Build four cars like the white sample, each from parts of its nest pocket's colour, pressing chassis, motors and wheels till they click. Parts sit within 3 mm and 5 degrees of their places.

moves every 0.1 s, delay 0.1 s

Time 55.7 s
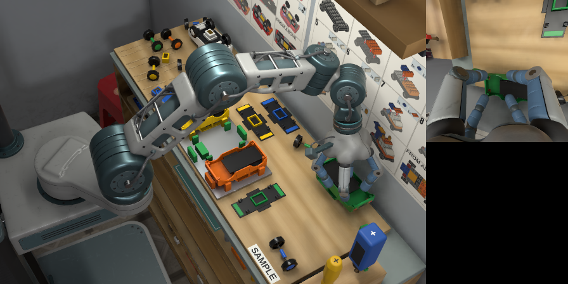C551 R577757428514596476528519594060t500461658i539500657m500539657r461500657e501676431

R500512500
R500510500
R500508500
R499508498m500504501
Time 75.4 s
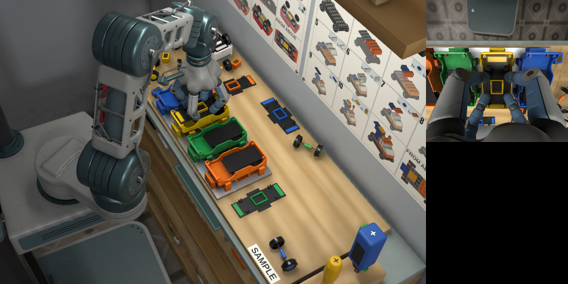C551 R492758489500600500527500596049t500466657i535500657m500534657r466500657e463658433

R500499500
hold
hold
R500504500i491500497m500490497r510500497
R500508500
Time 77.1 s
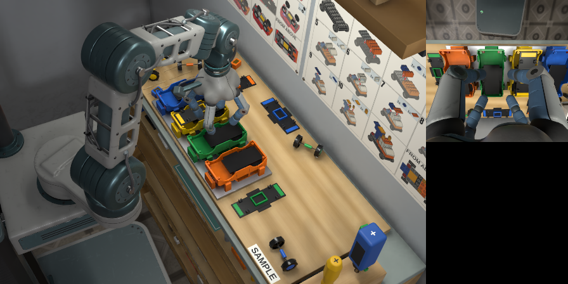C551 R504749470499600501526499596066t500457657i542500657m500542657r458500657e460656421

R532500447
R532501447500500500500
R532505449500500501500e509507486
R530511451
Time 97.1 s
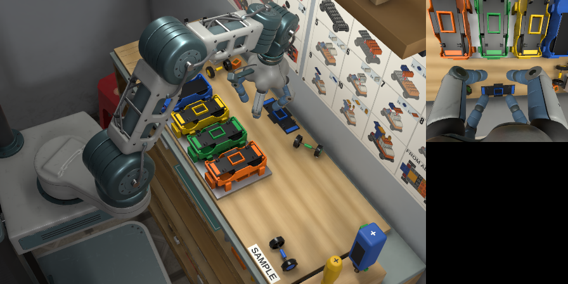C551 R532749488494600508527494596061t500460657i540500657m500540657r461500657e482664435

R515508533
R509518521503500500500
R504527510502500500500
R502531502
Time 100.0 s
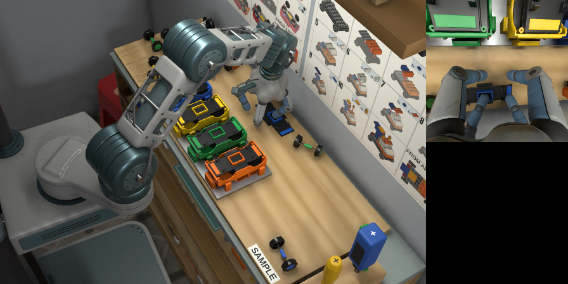C551 R533772499494599512528490596061t500460657i540500657m500540657r461500658e491674447

R500486500
R500486500
R500490500
R500494500
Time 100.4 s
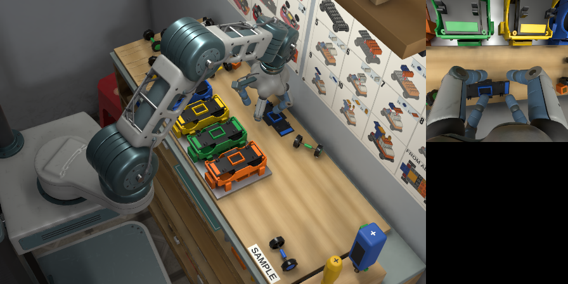C551 R533766499493599512528490596061t500460657i540500657m500540657r461500658e490673446

hold
hold
hold
R503500499499500499500t500502500i496500499m500497500r504500499
R508500498497499497500t500506499i490500498m500491498r511500497
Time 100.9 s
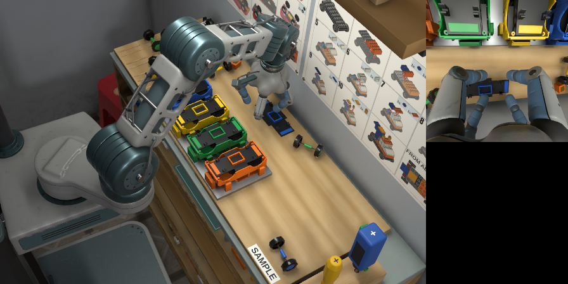C551 R533766499493599512528490596061t500460657i540500657m500540657r461500658e490672446

R515500497495499495500t500503499i496500499m500496499r505500498
R520500496493499493500t500499501i502500501m500502501r497500501
R517500496494500494500t500497501i505500501m500504501e501508508
R510500498496500496500r495500501e500506505
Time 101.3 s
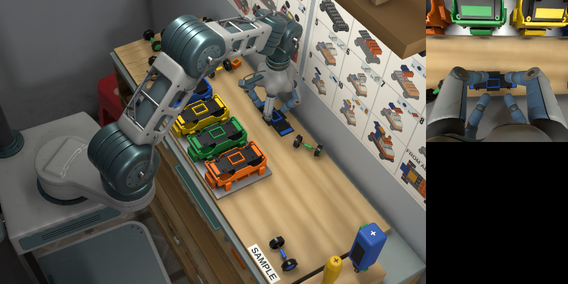C551 R540766497501600504526496596055t500463657i536500657m500536657r465500657e491673448

R505502498
R502504501
hold
hold
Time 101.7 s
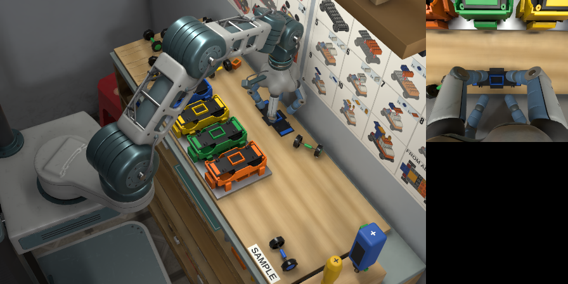C551 R542767497503600502526497597058t500461658i538500657m500538657r462500657e491675450

hold
R500505500
R500510499
R501514500
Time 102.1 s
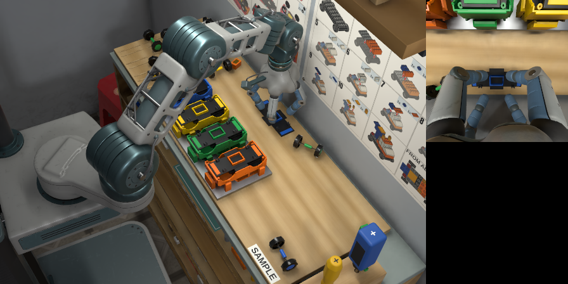C551 R542768497503600502526497597058t500461658i538500657m500538657r461500657e491675450

R501515500
R500513500
R500508500
hold
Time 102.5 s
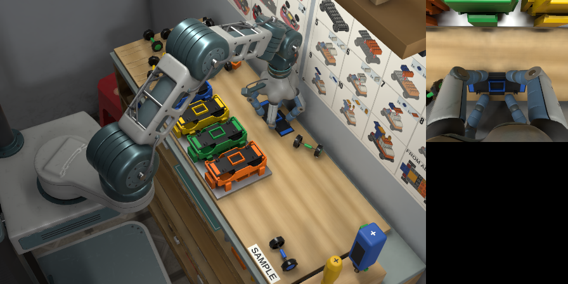C551 R542774497503600502526497597058t500462658i538500657m500538657r461500657e492677451

Rt500505500i495500500m500496500r504500500
R500502500
Rm500496500r504500500
Rt500505500i495500500m500496500r504500500
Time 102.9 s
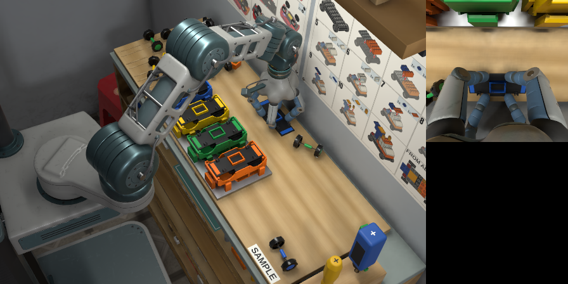C551 R542774497503600502526498597052t500465657i535500657m500535657r464500657e493678452

Rt500505500m500501500r500500501
Rt500502500i499500500
Rt500503498i495500498m500495498r505500498
Rt500505498i492500497m500490497r509500497
hold
Rr509500497
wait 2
R500499501
R499494501500501500500
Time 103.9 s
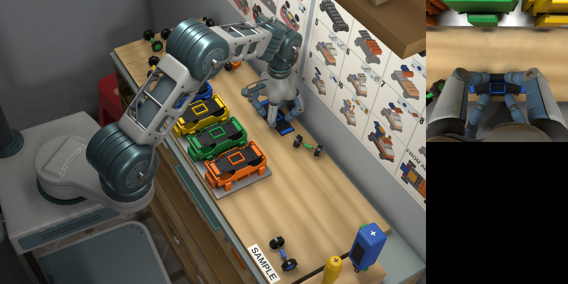C551 R542774497503600502526497597050t500467657i533500657m500536657r464500658e493678451

R494482501500504500500
R486469502500509500500
R475461505500518500500
R464460508500526500500
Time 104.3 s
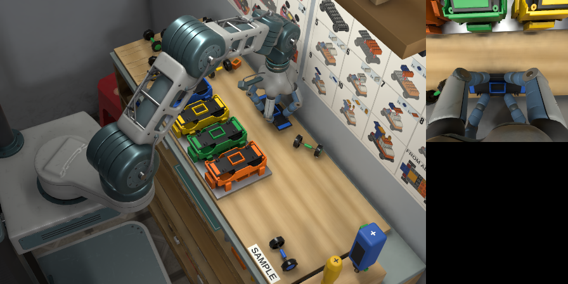C551 R540767497503600502532497595050t500467657i533500657m500536657r464500658e490674450

R455467509499532501500
R450476510499536501500
R448487511500538501500
R446495511500538501500
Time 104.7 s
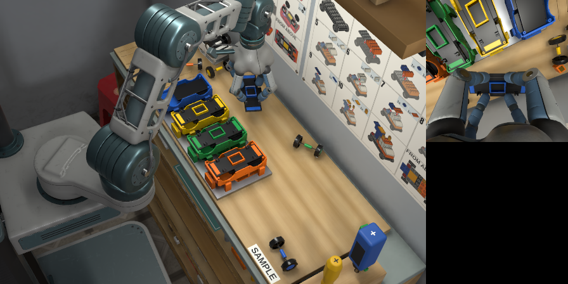C551 R522753501503600500570498571050t500467657i533500657m500536657r464500658e478664447

R446499510500538501500e479495496
R447501511499538501500
R449500510499538501500
R452500510500535500500
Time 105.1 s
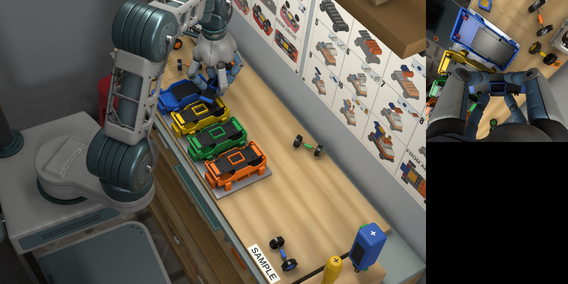C551 R499751505503600498597498523050t500467657i533500657m500536657r464500658e468661446

R460500508500529500500
R470500505500522500500
R482503504500513501500
R491506502500506501500
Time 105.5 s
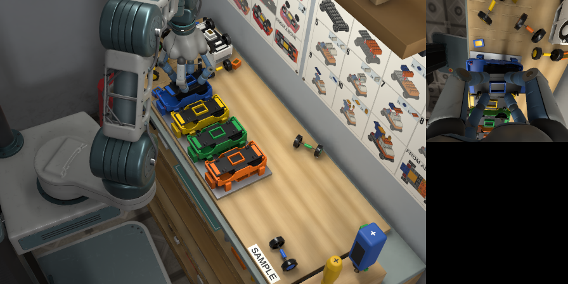C551 R482751509502600497598497480050t500467657i533500657m500536657r464500658e463659446

R498507500
R500507500
R500504500500500500500
hold
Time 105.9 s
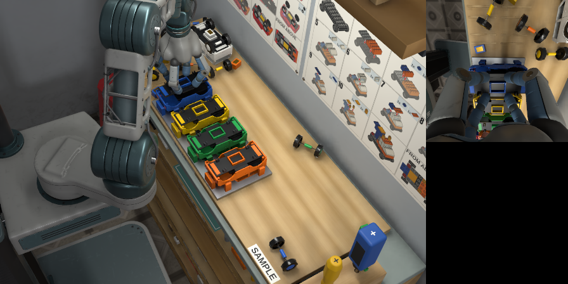C551 R480754509502600497597498475050t500467657i533500657m500536657r464500658e462660447

R500500500
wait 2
R501502500500501500500
R501505501501502500500
R501507501501502500500
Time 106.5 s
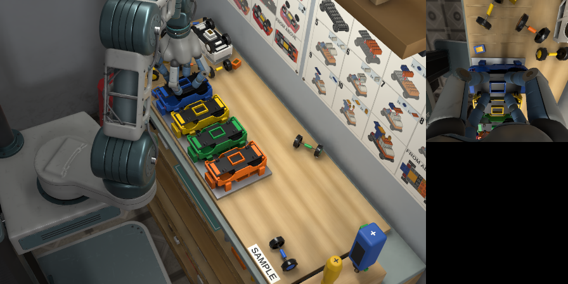C551 R480755509502600497597498474050t500467657i533500657m500536657r464500658e463660447

R500507500
R500507500
R500507500
R500509500
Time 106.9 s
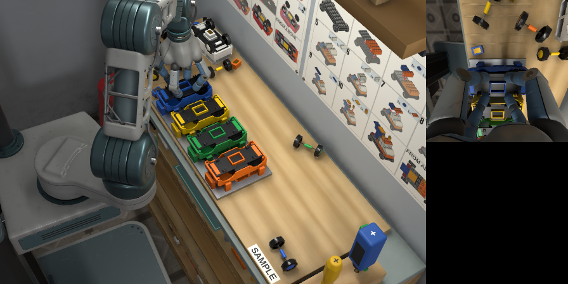C551 R480758509502600498596498472050t500467657i533500657m500536657r464500658e463661448

R500511500
R500515500
R500517500
R500518500
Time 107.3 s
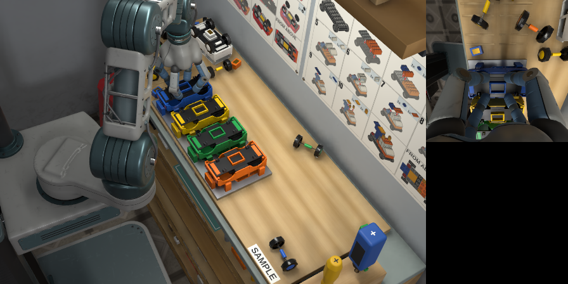C551 R480759509502600498596498472049t500467657i533500657m500536657r465500657e463661449

hold
hold
R500515500
R500507500
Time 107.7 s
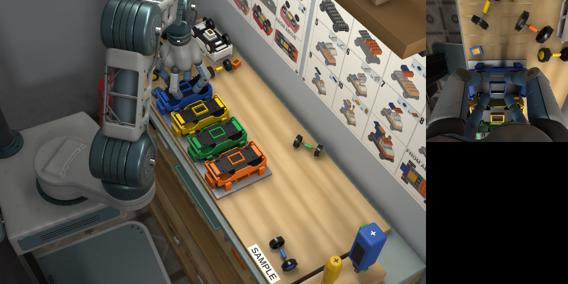C551 R480760509502600499596498473049t500467657i533500656m500536657r464500657e463661449

R500499500
R500495500
R500494499
R500495499
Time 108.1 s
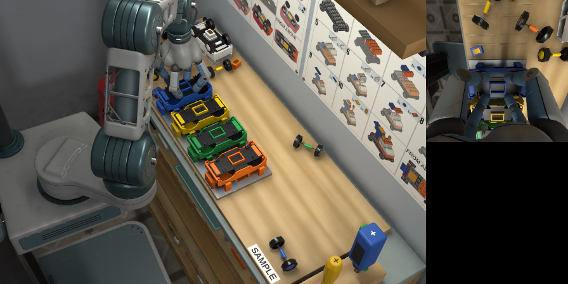C551 R480758510501600498596498473050t500467657i533500657m500536657r465500657e463661449

hold
hold
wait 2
R500503500
R500507500i493500498m500491498
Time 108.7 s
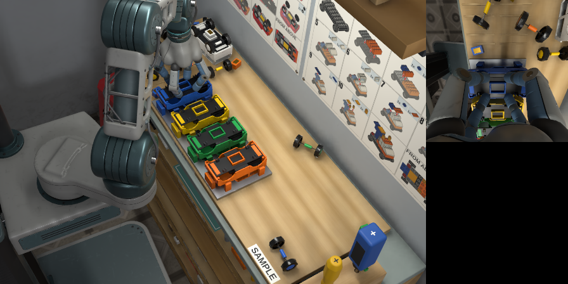C551 R480758509502600498596498473050t500467657i533500657m500536657r465500657e463660448

Rt500502499i496500499m500493498r506500498
R501502500t500498500i501500500m500498500r502500500
R500496500t500496500i504500500m500501500r498500500
R500492500t500496500i505500500m500502500
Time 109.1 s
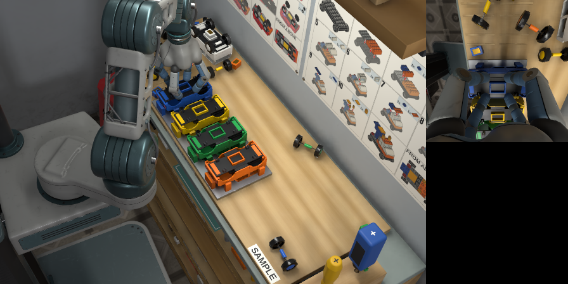C551 R480759509502600498596498473050t500467657i533500657m500536657r464500657e463661449

R499483501t500497500
R499477504t500504500i496500500m500495500r505500500
R496480513500498500500i496500500m500495500r505500500
R492487524500496500500m500495500r505500500
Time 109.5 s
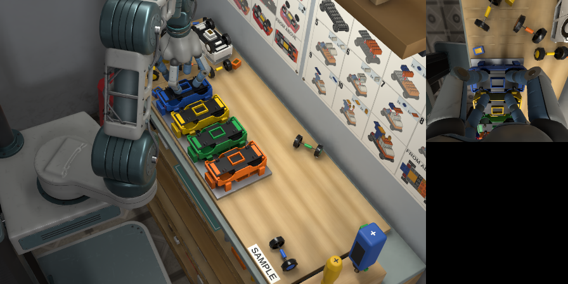C551 R480753510502600498596498472054t500464657i537500657m500536658r464500657e463659447

R488494536500495501500t500504500i496500500m500495500r505500500
R485499545500494501500t500504500i496500500e501513537
R483501550500492500500i496500500e499515541
R482502553501492500500t500506498i492500497m500490496r509500496e499515543
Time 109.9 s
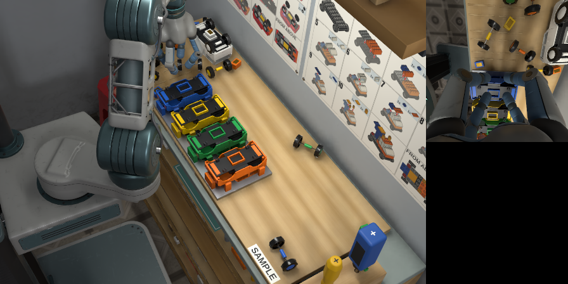C551 R475749524501600498598499479041t500470657i531500657m500530658r470500657e463662458

R483505553502492501500t500500501i499500500m500499500r501500500e499518544
R484511548502492501500t500499501m500502501r499500501
R487521539501494500500i502500502r496500502
R490528529501496500500
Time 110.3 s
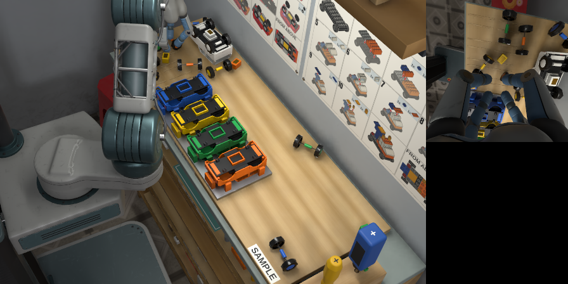C551 R468751546500600499600500491036t500472658i528500656m500526657r473500657e462670477

R495529517501497500500m500501500
R498525507
R500516502
R500508501
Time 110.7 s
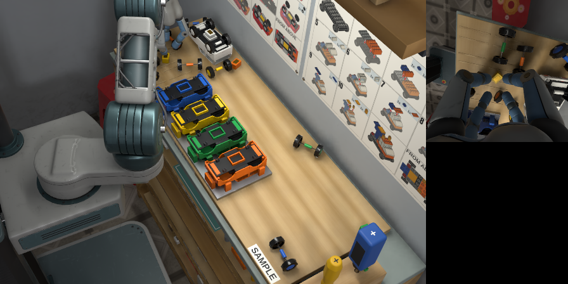C551 R465763554500600499600500496039t500471658i529500658m500529658r471500658e461676486

hold
R500501499
hold
hold
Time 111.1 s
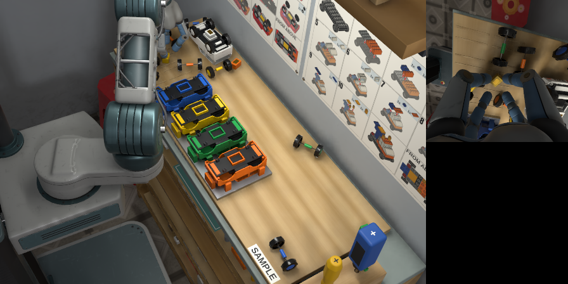C551 R465765555500600500600500496039t500471658i529500658m500529657r471500658e461676487

R500504499
R500509498501500500500
R500514498
R500515499
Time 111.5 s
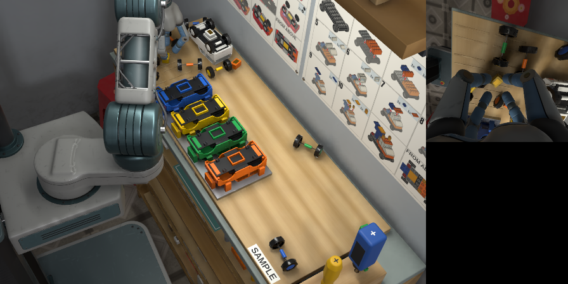C551 R465767554500600500600500496039t500471658i529500658m500529657r471500658e461677487

R500513500500501500500
R500508500
hold
R500501500
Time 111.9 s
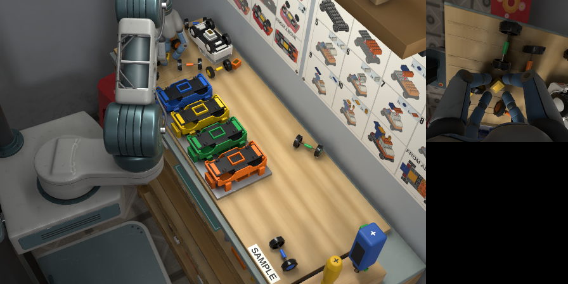C551 R465772554500600500600500495039t500471658i529500658m500529657r471500658e461678488

Rt500506500i495500500m500495500r505500500
hold
Rt500506500i494500500m500495500r505500500
Rt500506500i494500500m500495500r505500500
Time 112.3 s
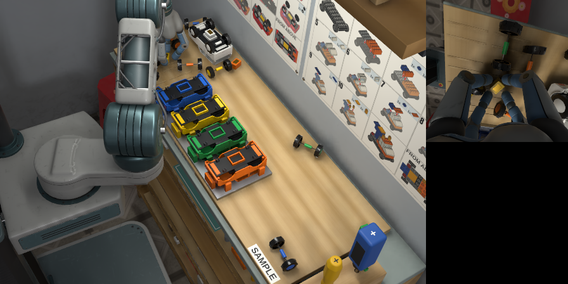C551 R465772554500600500600500495031t500476658i526500658m500526658r474500658e461678488

Rt500506500i494500500m500495500r505500500
Rt500506500i499500500m500495500r505500500
Rt500506500i500500499m500495500r500500499
Rt500501499m500495500r500500499
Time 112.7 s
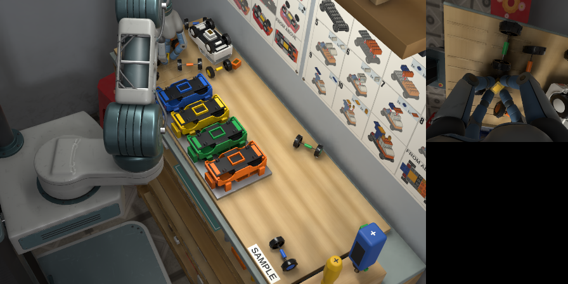C551 R465772554500600500600500495020t500482658i522500659m500520658r478500658e461678488

Rt500502499i497500499m500499500r503500499
Rt500510495i486500494m500489494r514500494
Rt500517491i475500488m500478487r525500488
Rt500522488i469500482m500471481r531500482
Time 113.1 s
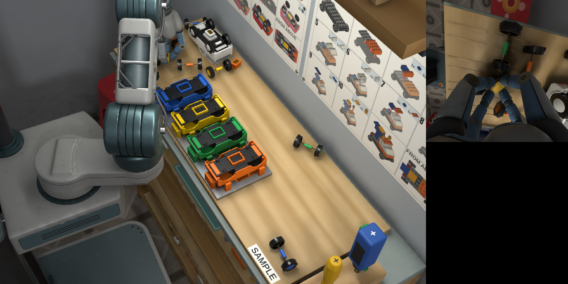C551 R465772554500600500600500495016t500483658i522500658m500518658r479500658e461678488

Rt500521488
hold
R501500499
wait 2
R501497499
R501492499
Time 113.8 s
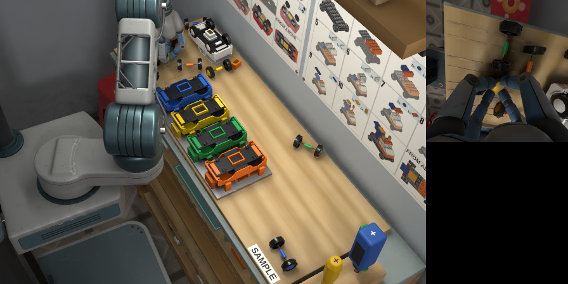C551 R465772554500600501600500495014t500484657i521500657m500517657r480500657e461678488

R501481498
R501470496500502500500
R505462487500506500500
R510459476500510500500
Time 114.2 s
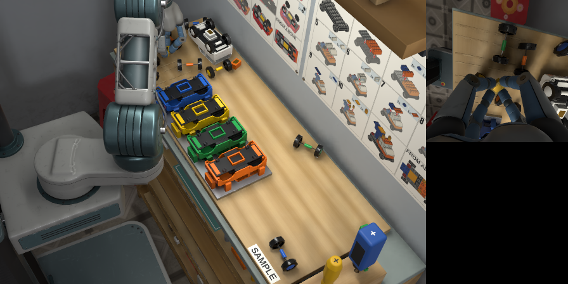C551 R465763553500600501600500493014t500484657i521500657m500517657r480500657e461675485

R515464464500516500500
R518473456499520501500
R520484450499522501500e506485454
R522493447499523500500e502488452
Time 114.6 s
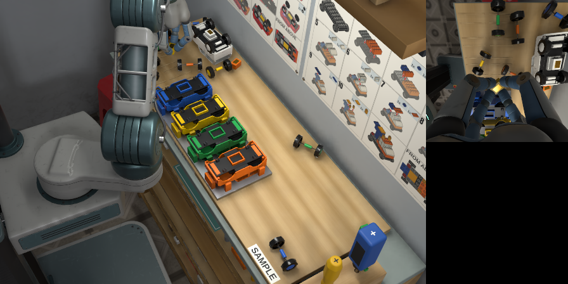C551 R472749537500600501595500469014t500484657i521500657m500517657r480500657e463666470

R522498446499524500500
R522500446499524500500
R522501447500524500500
R521500448500523500500
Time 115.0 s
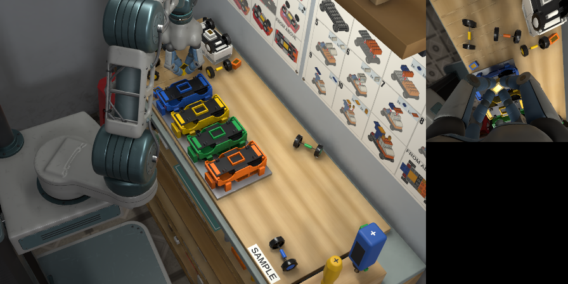C551 R481749514500600501578500438014t500484657i521500657m500517657r480500657e464661450

R520499450499522500500
R519500456499520501500
R514500466499515500500
R510500476499510500500
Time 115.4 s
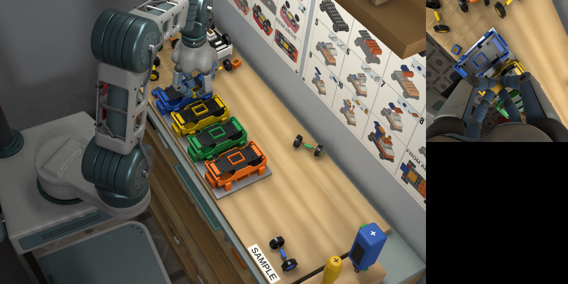C551 R490748494500600501555501417014t500484657i521500657m500517657r480500657e462657434

R505500488499506500500
R502501496
R501503499
R500505500
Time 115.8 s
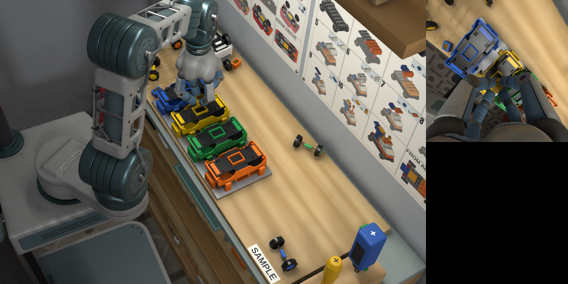C551 R492749489500600500549500413014t500484657i521500657m500517657r480500657e461656429

R500507500
R500507501
hold
hold
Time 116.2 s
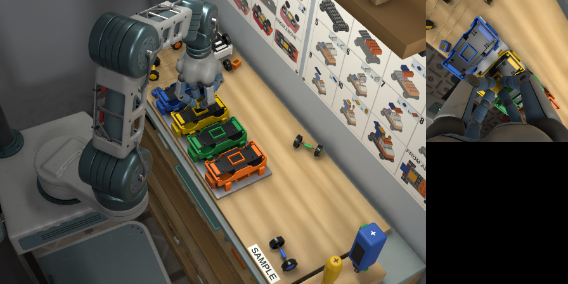C551 R492751489500600500549500413014t500484657i521500657m500517657r480500657e462657430

hold
R499503500502500500500
R499506500504500500500
R499507500504501500500
R499506500
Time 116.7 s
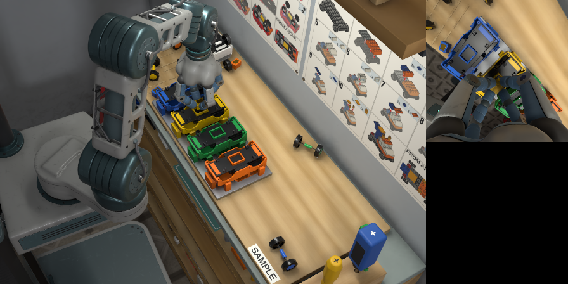C551 R491753489500600502549502413014t500484657i521500657m500517657r480500657e461657430

R500506500501500500500
R500506500
R500506500
R500505500
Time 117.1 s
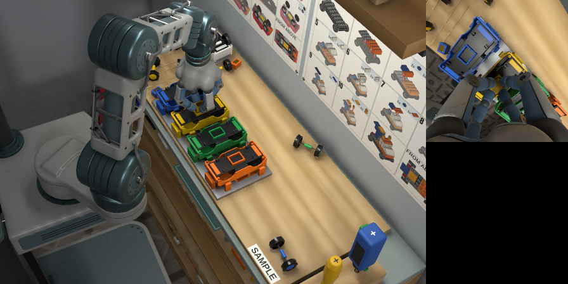C551 R491755489500600505549504413014t500484657i521500657m500517657r480500657e462657430

R500503500
hold
hold
R500506500
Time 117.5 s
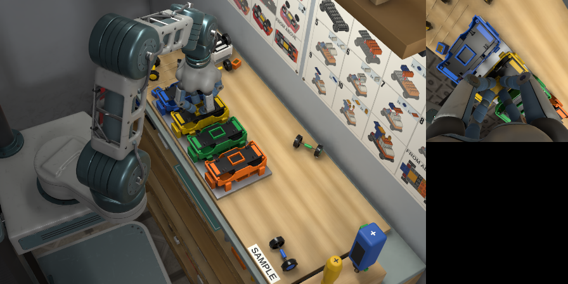C551 R491757489500600505549504413014t500484657i521500657m500517657r480500657e462657430

R500511500
R500514499
R500518499
hold
